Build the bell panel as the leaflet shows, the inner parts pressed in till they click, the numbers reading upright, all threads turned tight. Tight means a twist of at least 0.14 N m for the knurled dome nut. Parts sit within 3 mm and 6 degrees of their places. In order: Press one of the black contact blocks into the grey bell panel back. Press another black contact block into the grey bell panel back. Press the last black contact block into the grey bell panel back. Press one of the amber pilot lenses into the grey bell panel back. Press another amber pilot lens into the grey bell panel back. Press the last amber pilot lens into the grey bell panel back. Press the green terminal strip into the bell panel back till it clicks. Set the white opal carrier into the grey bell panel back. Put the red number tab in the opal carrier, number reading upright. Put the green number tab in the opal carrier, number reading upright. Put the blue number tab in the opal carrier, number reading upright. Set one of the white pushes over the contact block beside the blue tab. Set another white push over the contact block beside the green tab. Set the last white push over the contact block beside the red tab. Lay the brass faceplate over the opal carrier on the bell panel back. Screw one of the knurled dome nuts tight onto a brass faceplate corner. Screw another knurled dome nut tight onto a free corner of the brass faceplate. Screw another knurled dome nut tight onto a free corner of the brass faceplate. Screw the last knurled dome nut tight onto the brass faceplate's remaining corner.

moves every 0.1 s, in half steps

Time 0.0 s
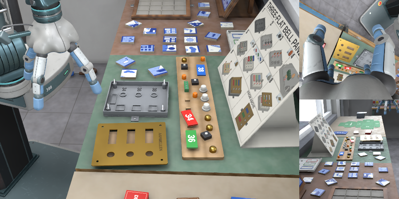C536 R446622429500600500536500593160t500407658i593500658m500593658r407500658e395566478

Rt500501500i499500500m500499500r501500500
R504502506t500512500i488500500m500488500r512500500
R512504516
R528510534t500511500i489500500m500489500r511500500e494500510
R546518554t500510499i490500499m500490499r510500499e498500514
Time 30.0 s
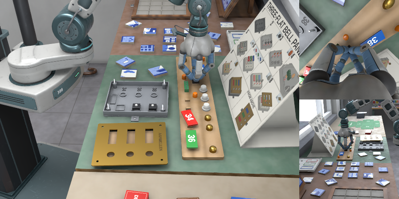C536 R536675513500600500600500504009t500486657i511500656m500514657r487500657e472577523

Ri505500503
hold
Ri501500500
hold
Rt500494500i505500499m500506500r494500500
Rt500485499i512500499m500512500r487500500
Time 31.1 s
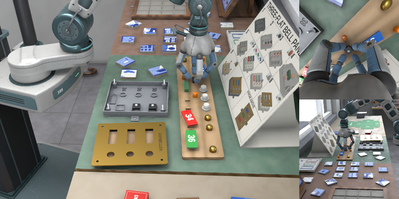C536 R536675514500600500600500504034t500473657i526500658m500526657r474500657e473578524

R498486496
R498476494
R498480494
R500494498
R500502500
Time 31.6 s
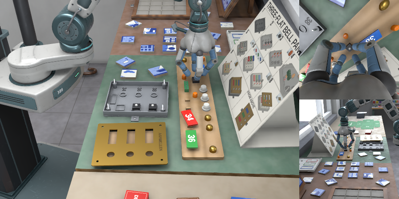C536 R536672513500600500600500504034t500473657i526500658m500526657r473500657e471577523

hold
hold
hold
R500508502
R500516504
R500518504
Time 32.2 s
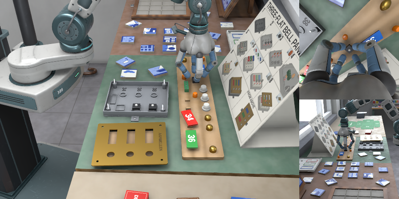C536 R536674514500600500600500504034t500473657i526500658m500526657r473500657e472577523

R500518502
R500516500
R500512500
hold
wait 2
Rt500504500i494500500m500495500r504500500
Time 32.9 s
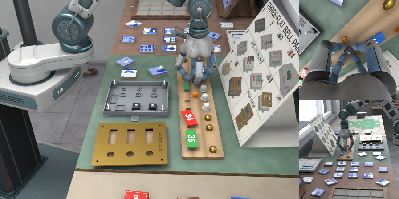C536 R536677514500600500600500504034t500473657i526500658m500526657r473500657e473578523

hold
Rt500504500m500495500r504500500
Rt500504500i494500500m500495500r504500500
Rt500504500i494500500m500495500r504500500
Rt500504500i494500500m500495500r504500500
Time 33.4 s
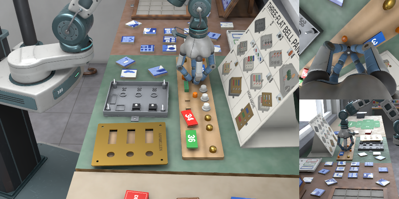C536 R536677514500600500600500504022t500479657i519500658m500520658r478500657e473578523

Rt500500499i498500499m500499499r501500500
Rt500504498i492500496m500493496r507500497
Rt500508496i486500492m500486493r513500493
Rt500510495i482500490m500483491r517500491
R498490498
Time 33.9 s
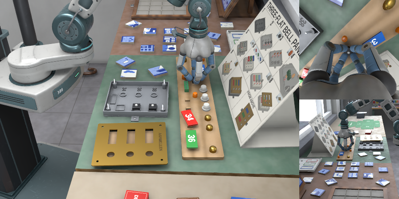C536 R536677514500600500600500504018t500481656i517500658m500518657r480500657e473578523

R496474498t500507497i486500493m500487494r513500494
R484460492t500505498i488500494m500489495r511500495e474486506
R468456484500502500500e462478506
R444468471500504500500
R420484457500504500500
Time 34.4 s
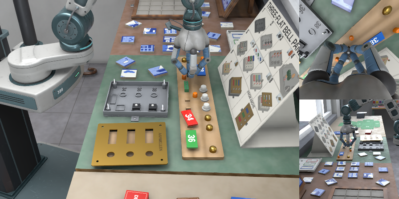C536 R529668510500600500600500503019t500481656i517500658m500518657r480500657e465573524

R402496447500504500500
R391500443500504502500i487500493m500488494r512500494
R387500441500506502500t500507497i485500492m500487493r514500493
R385500441500506502500t500508496i484500491m500485492r515500492
R385500441500506502500t500509496i483500491m500484492r516500492
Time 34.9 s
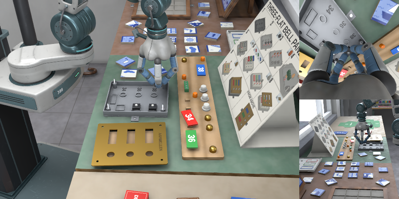C536 R501668495501600500600499498018t500481656i517500657m500518657r480500657e444566523

R387500441500506502500
R397508445
R412526453500504502500e486500510
R434536465e510500506
R458536480500502502500e518500496
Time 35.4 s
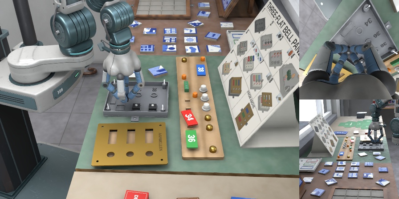C536 R476673482501600500600499494018t500481656i517500657m500518657r480500657e435566525

R476526486e516500492
R490514494e510500496
Rt500506497i486500492m500487493r514500493e506502502
R502500500t500505498i488500494m500490495r511500495
hold
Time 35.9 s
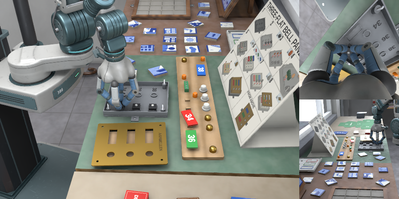C536 R472676480500600500600500494018t500481656i517500657m500518657r480500657e438566524

hold
R502504502
R504508502
R502510502
R502510502e510502502
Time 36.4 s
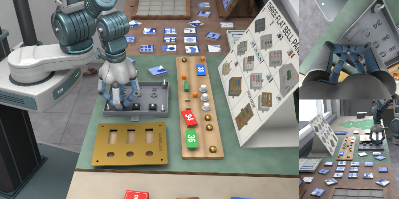C536 R473678480500600500600500494019t500480656i517500657m500518657r480500657e438566523

R500508500e512502504
R500510500t500506497i486500493m500488494r513500493
R500516500t500507497i485500492m500486493r515500492
R500522500t500508496i483500491m500485492r516500491
R500528500t500509496m500484492r515500493
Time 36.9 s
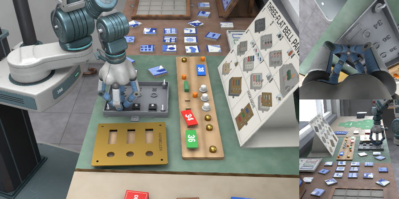C536 R473678480500600500600500494018t500481656i517500657m500518656r480500656e440566524

R500530500
R500530502
R500524502
R500512502e508506502
R500500500
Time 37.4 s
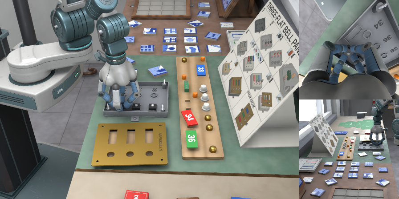C536 R473679480500600500600500494018t500480656i517500657m500518656r480500656e440566524

R500500500
hold
R500500500
hold
R500502500t500512494i479500489m500481490r519500490
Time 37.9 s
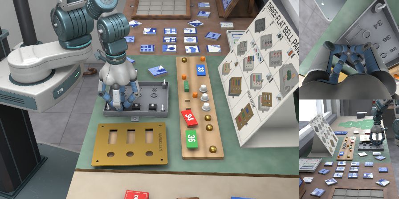C536 R473679481500600500600500494019t500480656i517500657m500518656r480500656e440567524

R500510500t500515493i476500486m500477487r523500488
R500520500t500517492i473500484m500474485r526500486
R500528500t500519490i470500481m500472482r529500483
R500532500t500522488i467500478m500469480r532500480
R500532500t500523487i465500476m500468478r533500478
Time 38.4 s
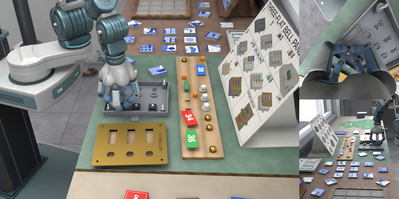C536 R473680481501600500600499494017t500480656i517500656m500516655r481500656e441566524

R502530500
R502514500
R500498500m500468479
R500496500
hold
Rt500517491i472500483m500473484r526500485
